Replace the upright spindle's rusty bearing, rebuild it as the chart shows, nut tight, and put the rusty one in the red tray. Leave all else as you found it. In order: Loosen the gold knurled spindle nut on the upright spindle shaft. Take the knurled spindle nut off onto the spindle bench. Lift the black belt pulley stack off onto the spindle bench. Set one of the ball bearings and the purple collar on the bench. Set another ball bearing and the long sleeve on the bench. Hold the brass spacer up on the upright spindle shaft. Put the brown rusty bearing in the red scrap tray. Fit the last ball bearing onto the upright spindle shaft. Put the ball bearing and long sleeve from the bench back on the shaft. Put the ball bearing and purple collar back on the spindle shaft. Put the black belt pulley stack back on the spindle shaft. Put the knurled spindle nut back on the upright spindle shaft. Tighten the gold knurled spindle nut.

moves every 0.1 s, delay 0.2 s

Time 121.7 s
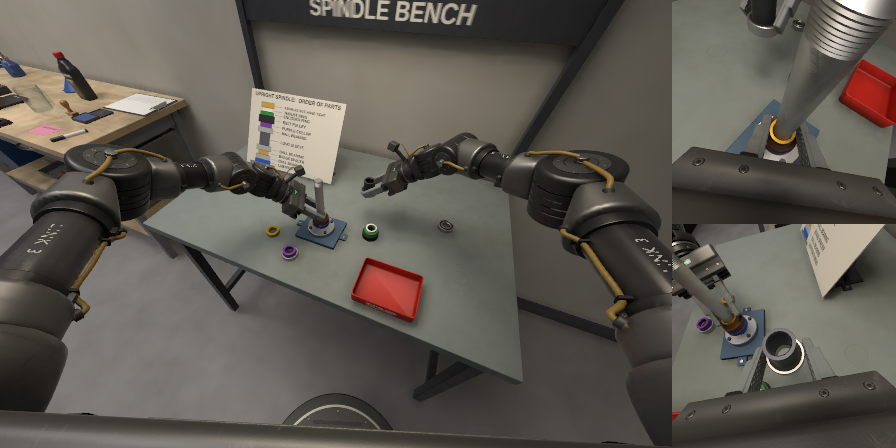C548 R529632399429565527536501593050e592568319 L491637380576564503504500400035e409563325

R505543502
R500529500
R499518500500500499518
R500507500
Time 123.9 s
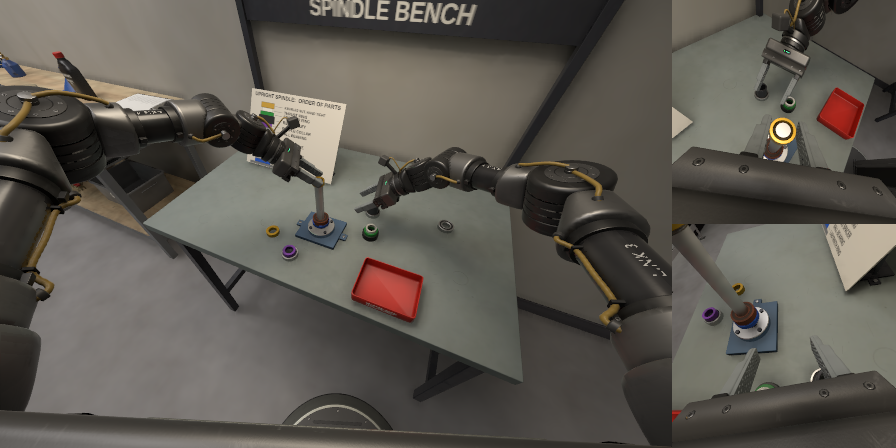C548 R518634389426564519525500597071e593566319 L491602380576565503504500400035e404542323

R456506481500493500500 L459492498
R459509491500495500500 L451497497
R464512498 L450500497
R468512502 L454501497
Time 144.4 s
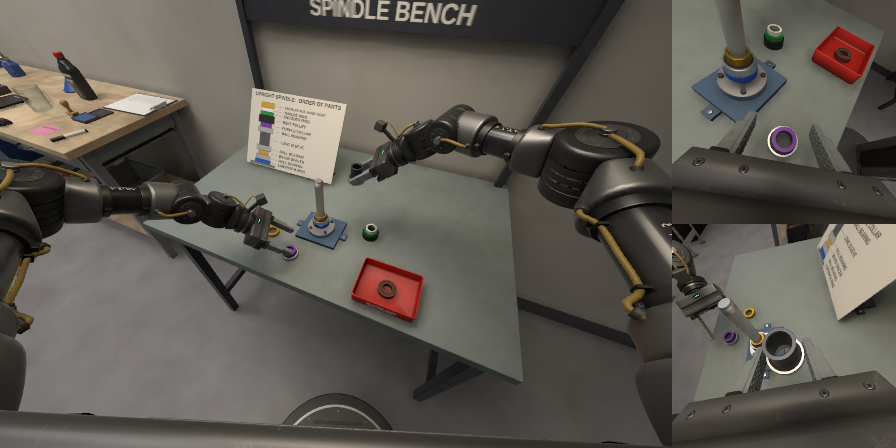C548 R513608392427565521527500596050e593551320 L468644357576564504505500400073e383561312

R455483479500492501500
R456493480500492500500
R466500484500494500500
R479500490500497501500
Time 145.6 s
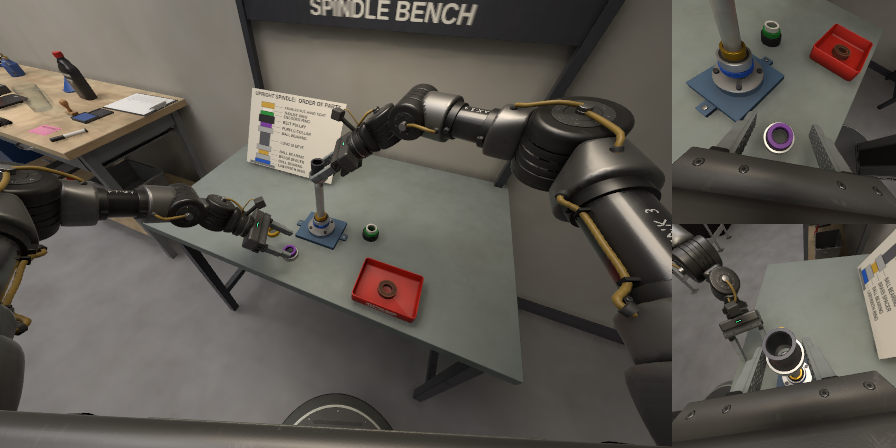C548 R488598380424564510513500599050e581545322 L468644355577564503504500400073e381561311

R500504500 L500505499
R499510500 L500512499
R499517500 L500519499
R500522500 L500523499
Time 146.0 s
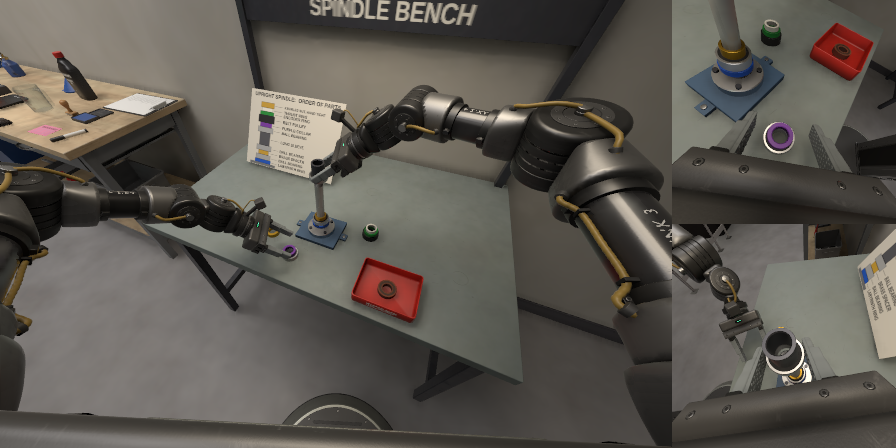C548 R487600380424564510513500599050e580545322 L468646355576564503504500400073e381562311

R501531500 L500518500
R501538500 L500512500500500500466
R501543500 L500505500
R500543500 L501502499
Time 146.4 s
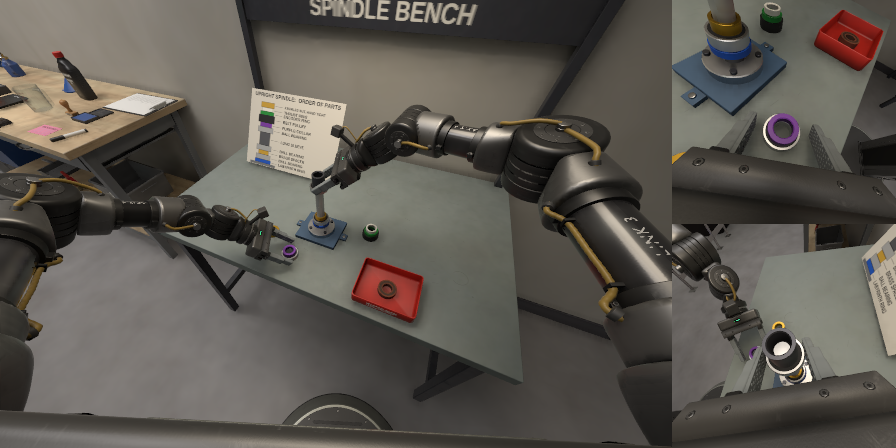C548 R487611380424564510513500599050e579551322 L468653355577564503504500400073e383567312

R500541500
R501536500
R501526500 L500500500
R500516500500500500520
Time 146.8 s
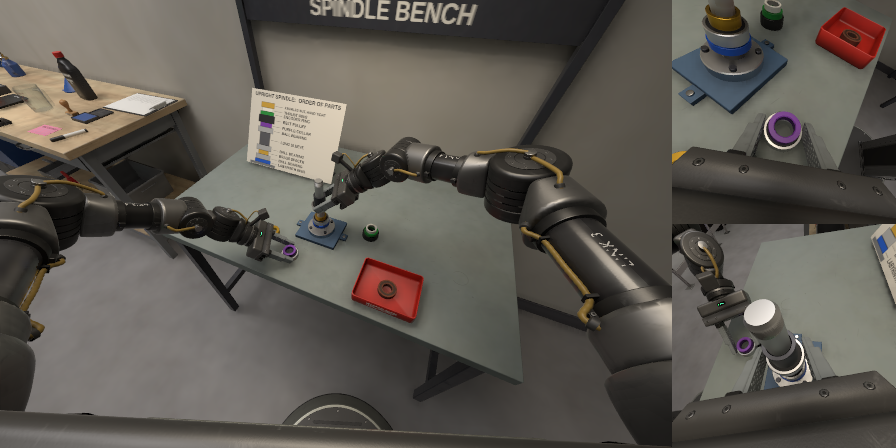C548 R487628380424564510513500599050e577562323 L468654355577564503504500400051e384568312

R500506500
hold
hold
hold
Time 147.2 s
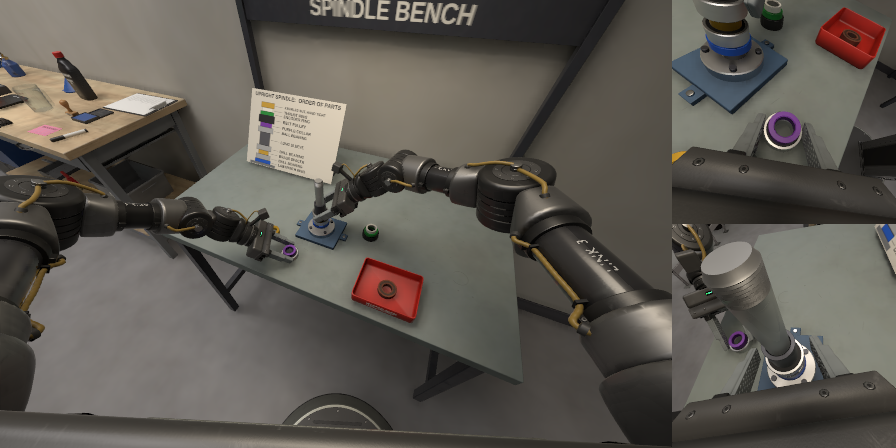C548 R487634380424564510513500599070e575567322 L468654355577564503504500400051e384568312

hold
R506498499 L500493500
R513495498 L500483500
R524491497 L503467502
R534489495500500500506 L505454504
R541493494 L508446507
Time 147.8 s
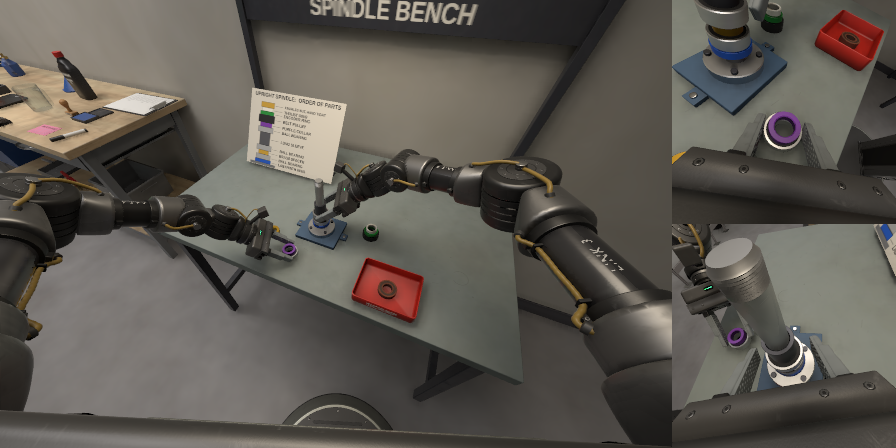C548 R490633380424564510513500599070e578566322 L468652355576564503504500400051e383566312

R544501494 L510444509
R546510494 L511445511e503465502
R546516494 L512446513
R545519494 L513445514
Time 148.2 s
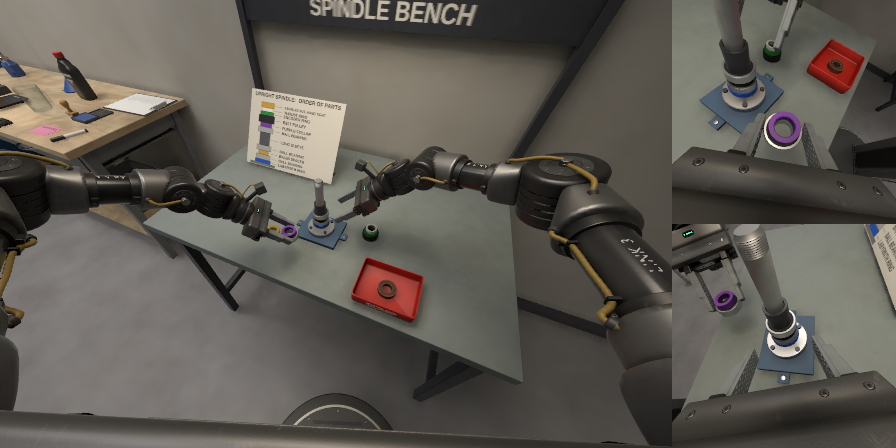C548 R505631378424564510514500599076e592564320 L470631358576564503504500400051e381554312

R541519494 L515447515
R530513496 L520452520
R519509497 L525461526
L529477531
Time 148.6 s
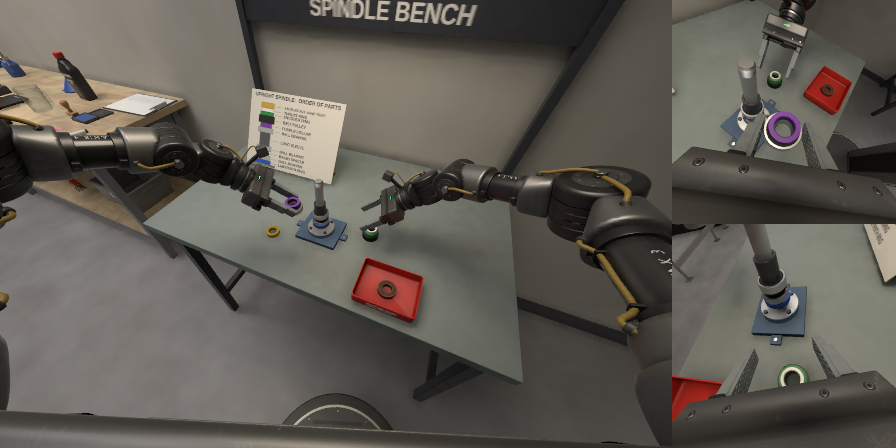C548 R525639375424564510513500599076e605567314 L476607365576565503504500400051e386539314

R503502500 L530491533
R500500500 L525499526
L516501517
L507501508
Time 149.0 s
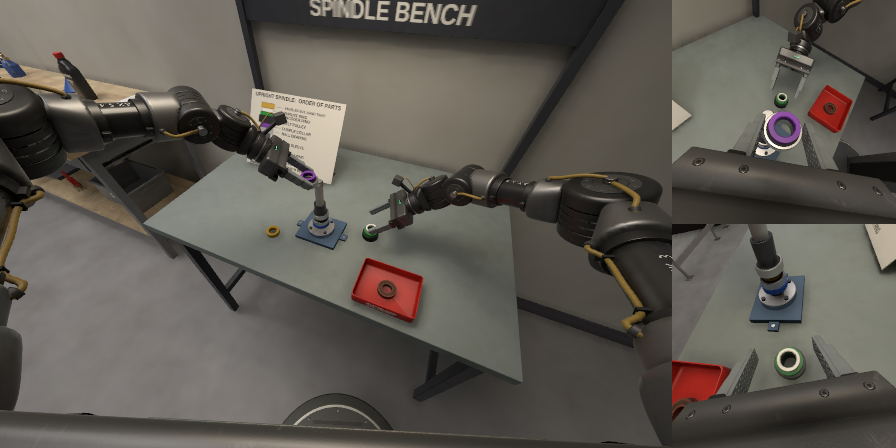C548 R529641375424564510513500599076e607568313 L488598377576565502504499400051e401537321

hold
hold
hold
hold
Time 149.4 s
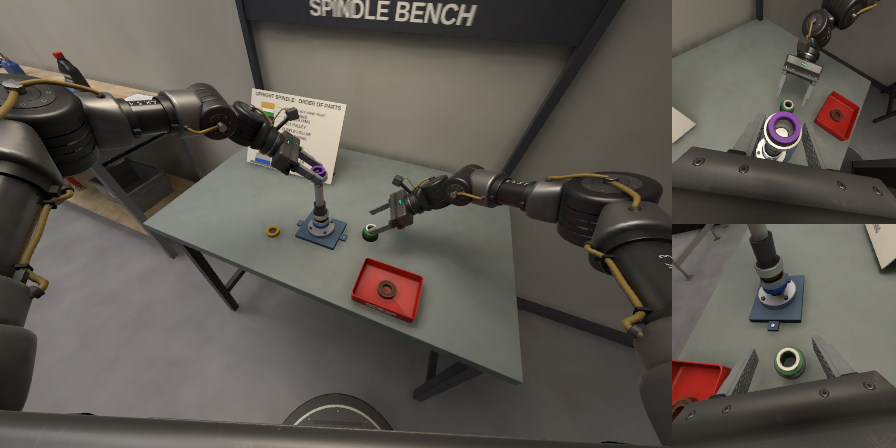C548 R529641375424564510513500599076e607568313 L491599380576564503504500400051e404538322

R500507500 L501504499
R500515500 L500509499
R499525500 L500514499
R500530500 L499518500
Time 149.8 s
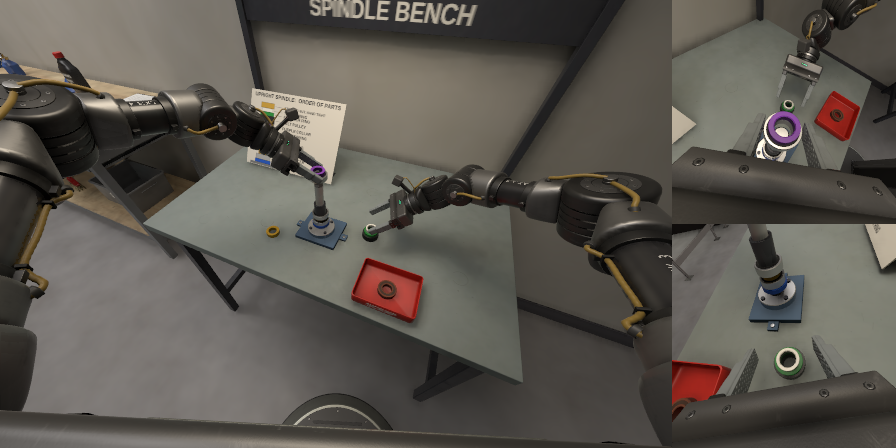C548 R528642375424564510513500599076e606568313 L491599380576564503504500400051e404539322

R500526500 L500527500
R500516500501500500466 L500534500
R500506500 L500536500
R500503499 L500532500
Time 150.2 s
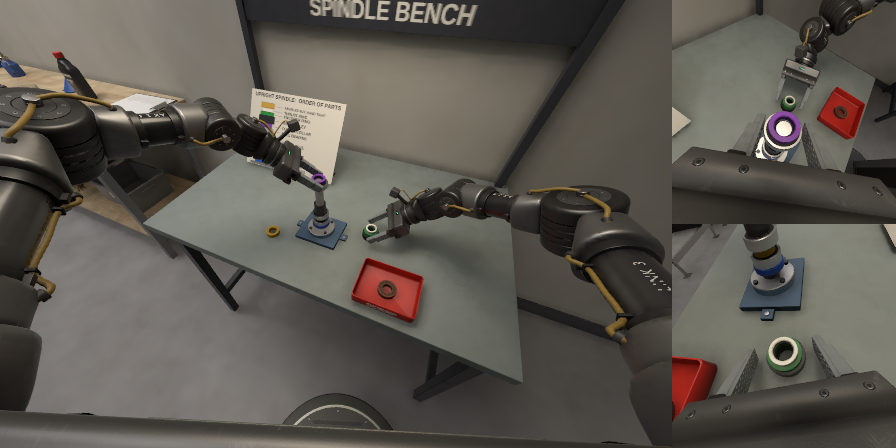C548 R528653375424564510513501599076e603575313 L491607380576564503504500400051e404543323

R500500500 L500522500
L500513500501500500519
L500506500
hold
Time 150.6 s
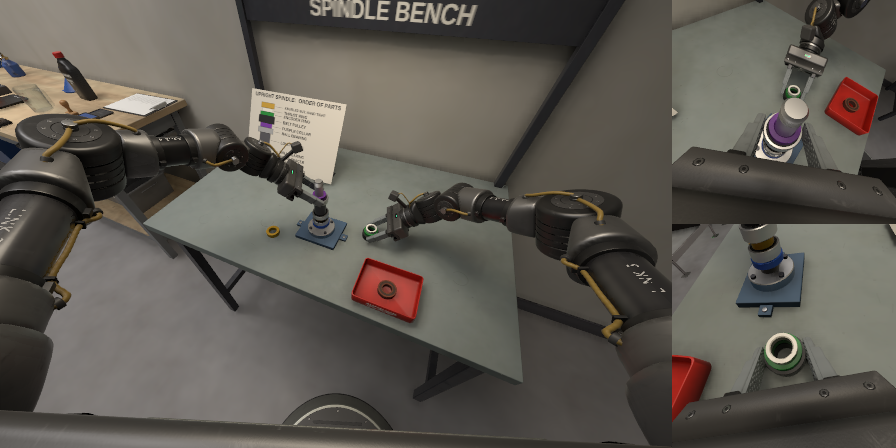C548 R528654375424564510513500599052e602577313 L491621380577564503504500400051e406552324

hold
hold
hold
hold
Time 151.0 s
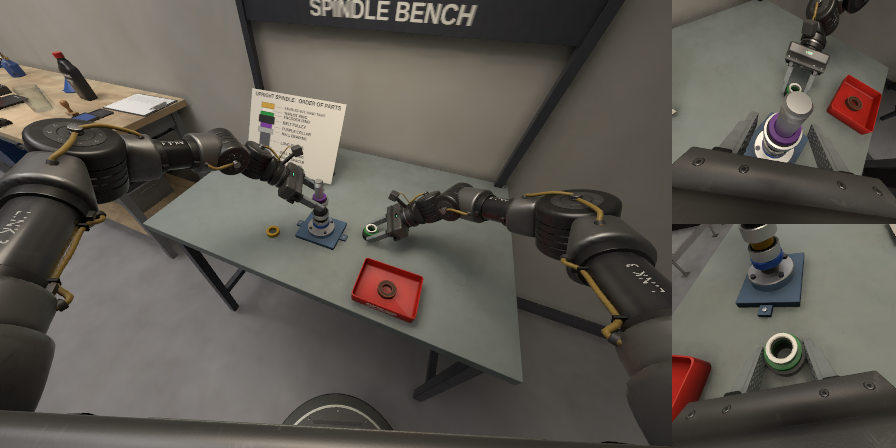C548 R528654375424564510513500599052e602577313 L491622380577564503504500400070e406553324

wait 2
R500492500 L493497499
R499482500 L485494499
R496466500 L474491498
R491454500 L466490497497498501496
R484447501 L465496497488489505500
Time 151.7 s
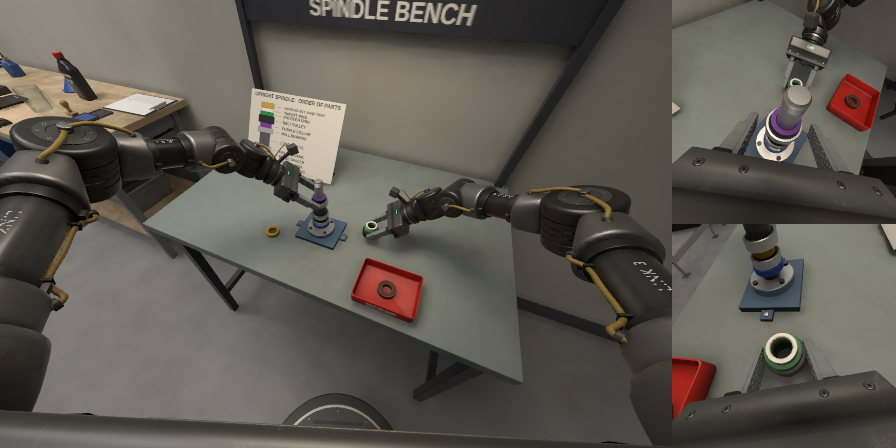C548 R528650375424564510513500599052e603574313 L487620380576564503504500400070e404552323

R480445502 L468505498479480510500
R477445503 L474513499473473513500
R477446503 L478517499472469515500
R475447503 L481518499473467515500
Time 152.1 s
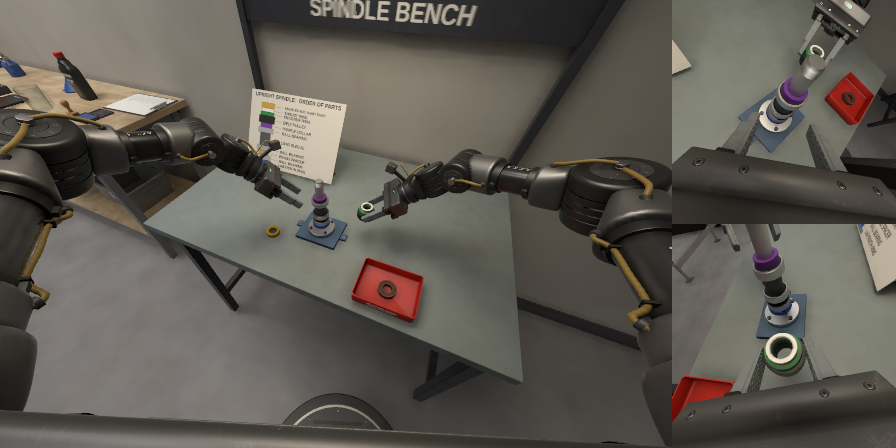C548 R520625376424564511513500599052e605559315 L472621379567574504530477407066e398547321

R473448503 L481518499475465515500e514495505
R466452504 L481519499477463516500
R460460505 L482519498479462516500
R454475506 L482519499481461515500
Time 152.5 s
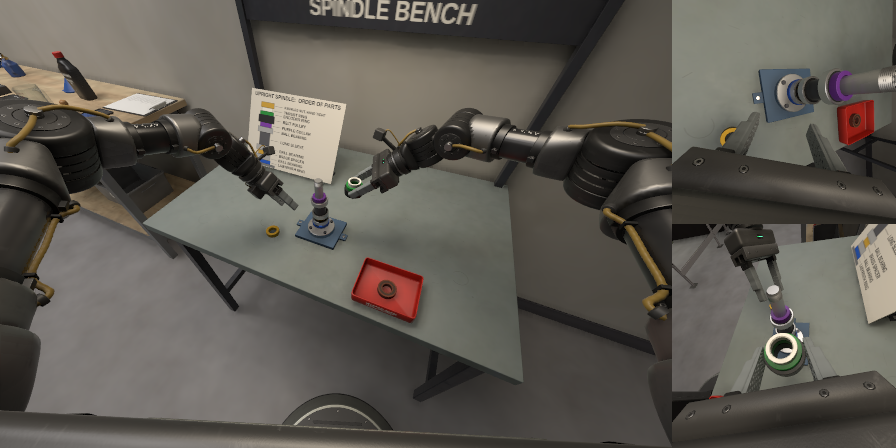C548 R511606377424564510513500599052e601549317 L465627379551586503570461440066e401545322

R453490506 L482521499483461515500
R462499505 L482523499486460516500
R475501504 L482523499489459517500
R489501501 L482525498491458517500
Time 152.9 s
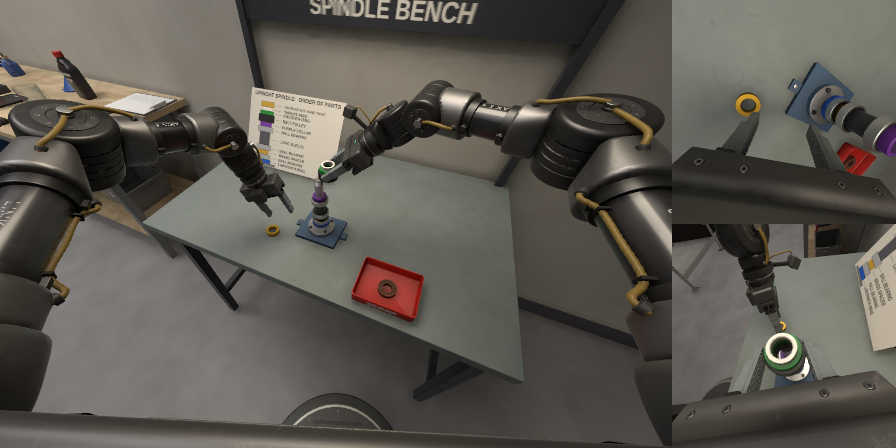C548 R492597380424564510513500599052e587543321 L458635378530596501595470498066e408547325

L484526498494459516500
L486523498496466513500
L490517499498476509500
L494510499500487505500
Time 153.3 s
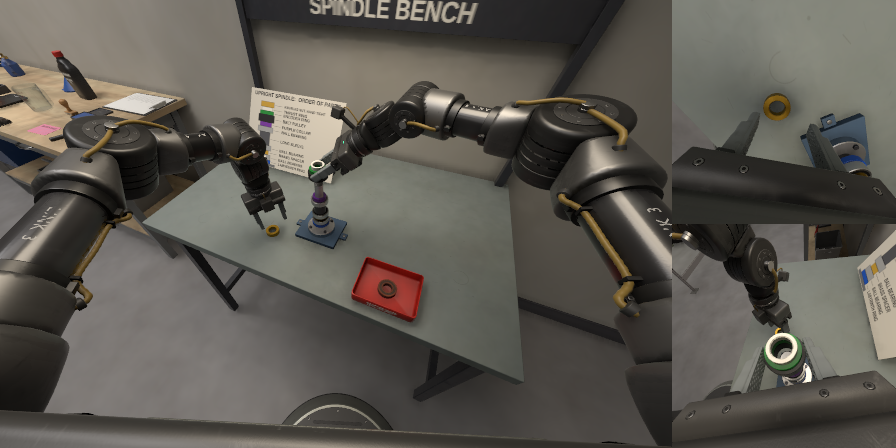C548 R487597380424564510513500599052e580544322 L450646378506600500584494555066e417553327

hold
L500500500500500501500
hold
hold
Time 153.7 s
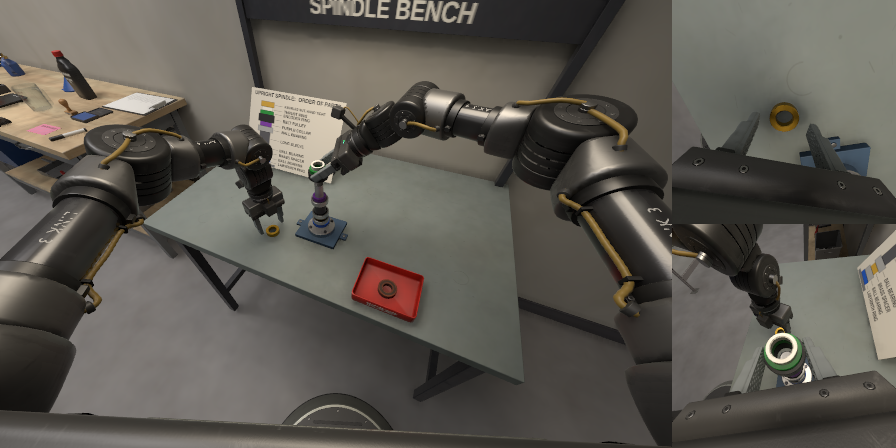C548 R488597380424564510513500599052e581544322 L448649378500600500573500568066e421557328

hold
R499504500 L499503499
R499510500 L499507500
R500516500 L500513500
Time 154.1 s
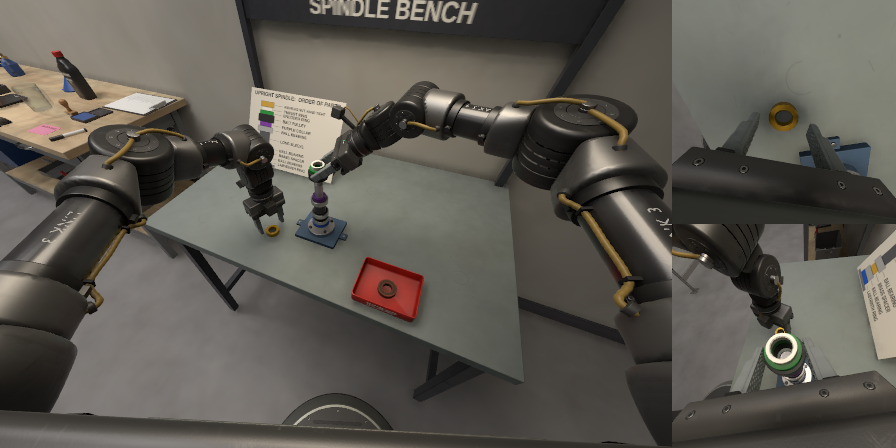C548 R487597380424564510513500599052e580544322 L448649378500600500574500568066e421557328

R500520501 L501515501
R500527500 L500512501
R500530500 L500508500500500500466
R500524500 L500504500
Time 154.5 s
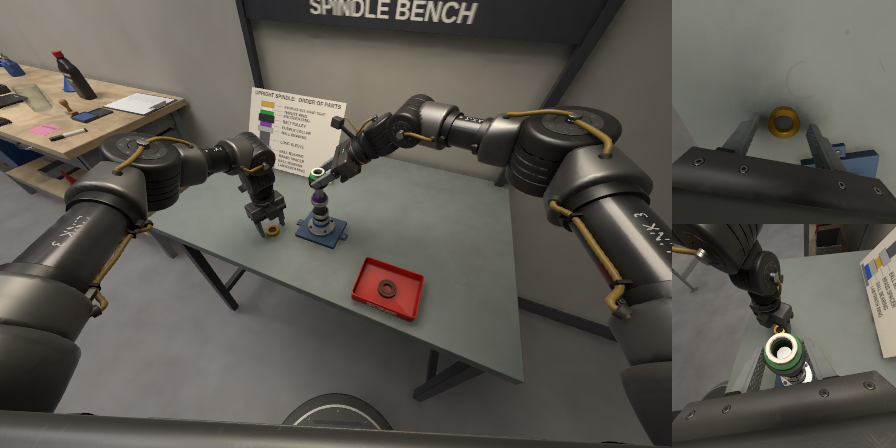C548 R487605380424564510513500599052e580548322 L448654378500600500574500568066e423560328

R500515500500500500520
hold
R500502500
L500500500
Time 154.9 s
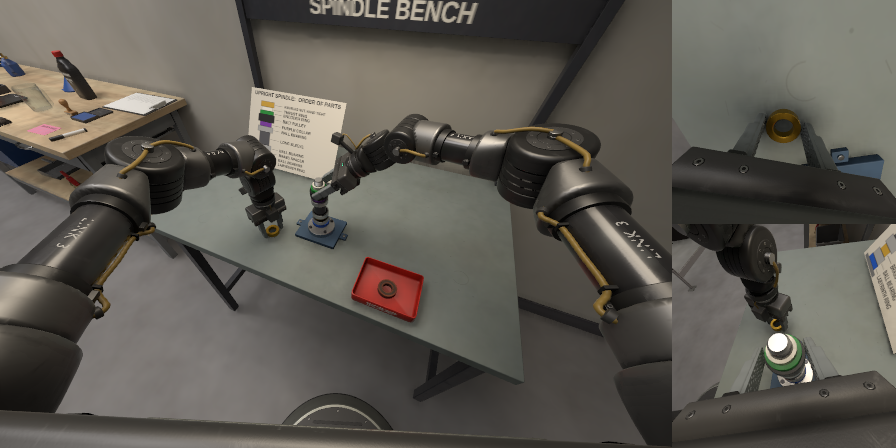C548 R487613380424564510513500599061e579554323 L448656378500600500574500568043e423562328

hold
hold
R506498499 L500493500
R513495498 L501483500500499500500
R526490497 L504468500500493500500
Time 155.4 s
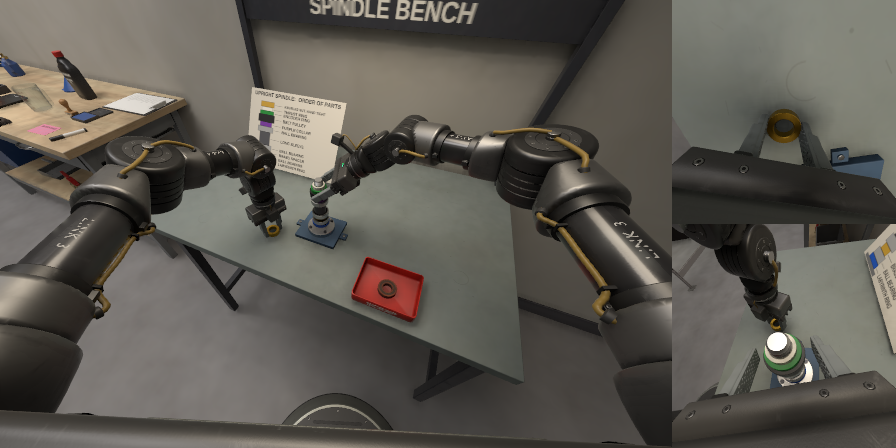C548 R487614380424564510513500599072e579554323 L448656378500600500574500568042e423562328

R537486494e533486493 L509456499500485500500e497473501
R546483493 L515448500500474500500e503464501
R548482493 L520446500500466500500e512458500
R547483493 L523446500500461500500e519456499
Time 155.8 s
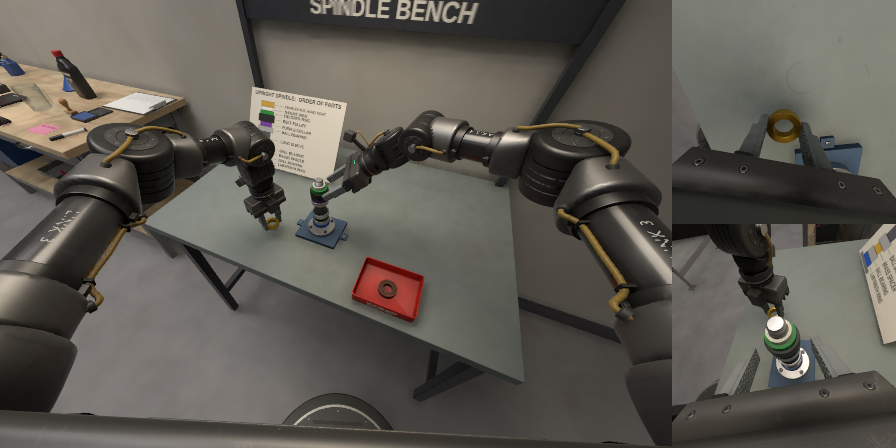C548 R499610379424564510513500599072e593550319 L451643378500600500563500578042e422551328

R542484494 L524447501499458500500e523459497
R530488496 L523449501499456500500e526461495
R519492498 L524449501500455500500e527464494
R508496498 L524456501500455500500e528471493
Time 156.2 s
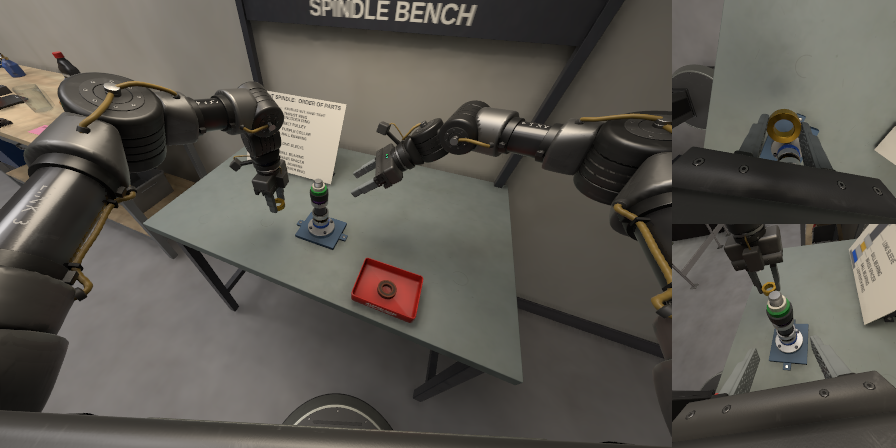C548 R517603376424564510513500599072e606545314 L460621379500600500511500599042e431534327

R502499499 L525465501500454500500e530478493
L526475501500454500500e531485494
L527482502500453500500e530490494
L526490502500453500500e530499496
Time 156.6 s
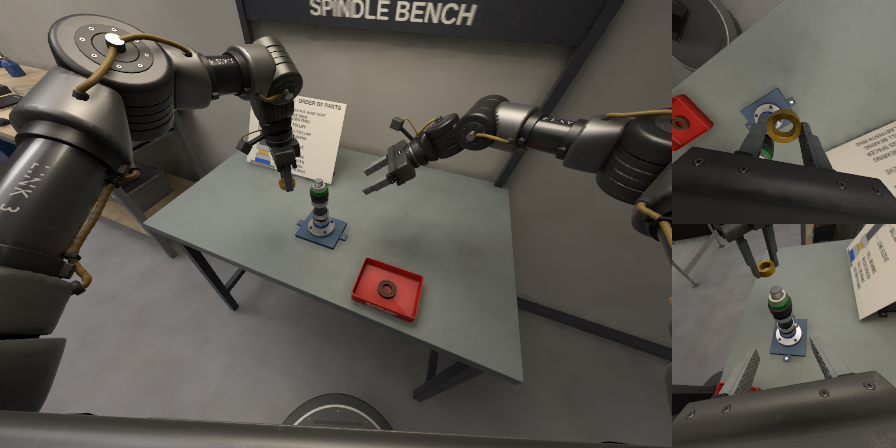C548 R521602376424564510513500599072e608544314 L470604379500600500448500585042e443524324

L526494502500453500500e530503496
L526500501500454500500e529508497
L525501501500455500500e528508496
L521502501500462500500
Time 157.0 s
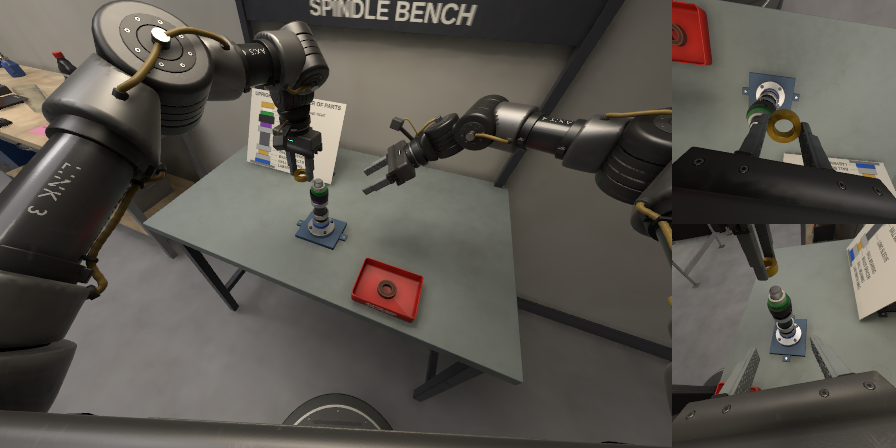C548 R521602376424564510513500599072e607544314 L480600380500600500409500542042e453524323

L516501501500471500500
L508501500500484500500e508503498
Le498498500
hold
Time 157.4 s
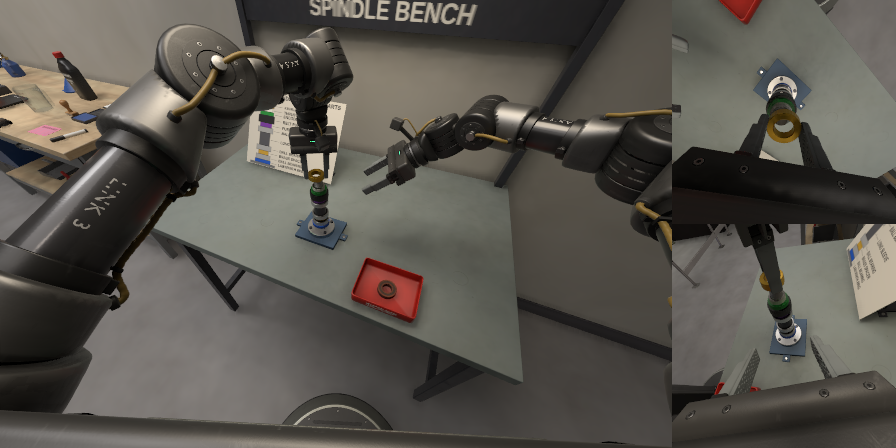C548 R521602376424564510513500599072e607544314 L489601380500600499401500488042e464529321

hold
hold
L501505500
L501510500
